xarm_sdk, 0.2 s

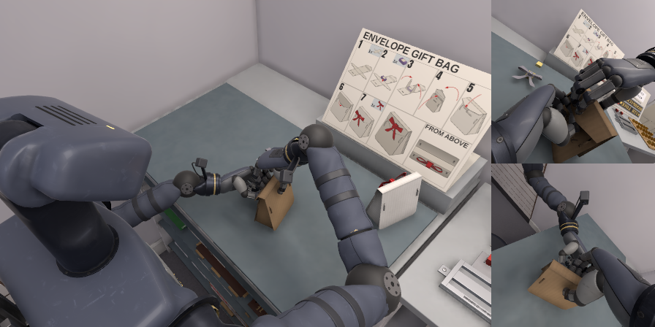R 486 64 923, 0 0 -100, -19 98 0, 35, tips 15 21 125, 21 71 125, 4 71 125, -13 69 122, -28 70 109. L 487 74 889, 19 -95 -27, -98 -20 1, 0, tips 17 -40 106, 19 -51 108, 6 -44 68, -10 -41 61, -21 -40 55. Base. Camera 32 -340 1652, 47 51 -72, 68 -73 -7
right.set_servo_cartesian([485.9, 63.9, 923.3, 179.8, -0.2, -168.9])
right.set_gripper_position(308)
right.move_thumb(14.9, 21.2, 124.5)
right.move_index(20.9, 71.0, 124.7)
right.move_middle(3.6, 71.0, 124.8)
right.move_ring(-12.7, 69.1, 121.7)
right.move_little(-27.5, 69.7, 109.0)
left.set_servo_cartesian([486.8, 74.0, 889.3, 178.8, -74.6, -77.3])
left.set_gripper_position(0)
left.move_thumb(17.0, -39.7, 106.4)
left.move_index(19.1, -51.2, 108.0)
left.move_middle(6.5, -43.6, 68.0)
left.move_ring(-9.8, -41.2, 60.8)
left.move_little(-21.3, -40.4, 55.0)
base.move(0.0, 0.0, 0.0)

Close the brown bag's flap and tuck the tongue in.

right.set_servo_cartesian([485.7, 62.8, 918.3, 180.0, -0.4, -168.9])
right.set_gripper_position(176)
right.move_thumb(15.9, 27.5, 123.3)
right.move_index(20.9, 70.3, 124.7)
right.move_middle(3.6, 69.4, 124.5)
right.move_ring(-12.7, 68.1, 121.7)
right.move_little(-27.4, 68.5, 108.9)
left.set_servo_cartesian([486.5, 76.1, 887.4, 179.6, -75.3, -78.1])
left.set_gripper_position(1)
left.move_thumb(17.4, -42.7, 104.4)
left.move_index(20.2, -48.8, 106.0)
left.move_middle(6.5, -43.6, 67.3)
left.move_ring(-9.8, -42.2, 58.8)
left.move_little(-21.2, -40.3, 54.3)
